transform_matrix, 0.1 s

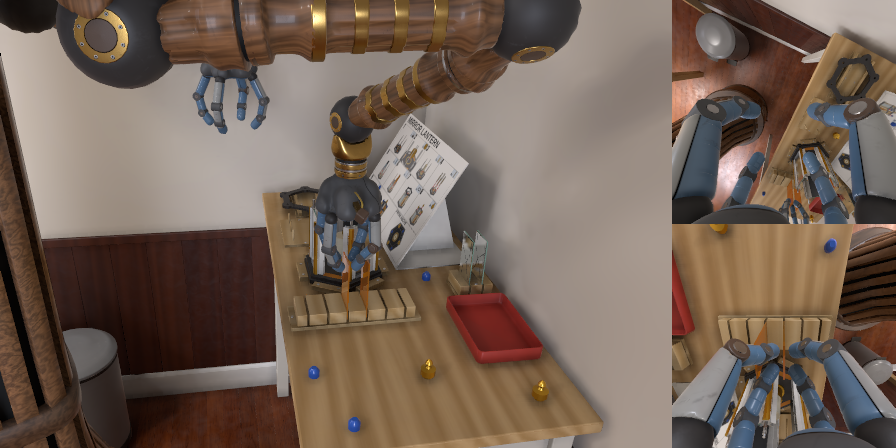R 502 -131 137, 0 0 -100, -31 95 0, 27, tips 0 -23 179, 23 0 179, 0 24 179, -23 0 179. L 511 346 301, 0 0 -100, 76 65 0, 95, tips 0 58 179, 58 1 178, 0 -57 178, -57 0 179. Camera -122 -893 694, 55 71 -44, 80 -60 3
right matrix: -0.952 -0.305 -0.004 0.502 -0.305 0.952 0.000 -0.131 0.003 0.001 -1.000 0.137; gripper: 0.027; thumb: 0.000 -0.023 0.179; index: 0.023 0.000 0.179; middle: 0.000 0.024 0.179; ring: -0.023 0.000 0.179
left matrix: -0.647 0.763 0.002 0.511 0.763 0.647 -0.004 0.346 -0.004 -0.001 -1.000 0.301; gripper: 0.095; thumb: 0.000 0.058 0.179; index: 0.058 0.001 0.178; middle: 0.000 -0.057 0.178; ring: -0.057 0.000 0.179

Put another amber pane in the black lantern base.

right matrix: -0.952 -0.306 -0.003 0.501 -0.306 0.952 0.000 -0.132 0.003 0.001 -1.000 0.138; gripper: 0.018; thumb: 0.000 -0.017 0.179; index: 0.018 0.000 0.179; middle: 0.000 0.019 0.179; ring: -0.017 0.000 0.179
left index: 0.058 0.000 0.178
